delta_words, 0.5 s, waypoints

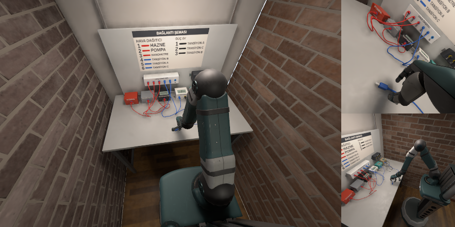R 66 760 501, 0 100 1, -18 0 98, 20, tips 15 22 124, 16 71 125, 6 44 74. Base. Head -7 50. Camera 811, 0 77 64, 100 0 0

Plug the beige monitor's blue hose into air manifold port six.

R left 18 down 34 near 3 ccw 2 open 1t500499500i500500500m500500500 B500500500
